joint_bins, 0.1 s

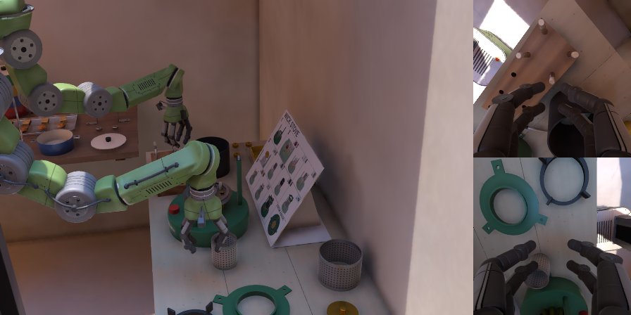R joints 3 7 37 68 121 146 -54, 541 -222 159, 0 -1 -100, -99 13 0, 46, tips 18 -31 147, 18 31 147, -18 31 146, -18 -31 146. L joints 32 13 46 37 140 118 -30, 514 464 117, 0 0 -100, 75 66 0, 21, tips 18 19 146, 18 -18 146, -18 -18 147, -18 18 146. Torso joints 809. Base. Camera 458 -1354 1034, 13 87 -48, 99 -16 -2

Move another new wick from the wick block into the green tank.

128 128 128 128 128 128 128 93 128 128 128 128 128 128 128 128 128 128 128 128 128 129 127 128 129 127 128 42 128 128 128 128 128 128 128 128 128 128 128 128 128 128 128 128
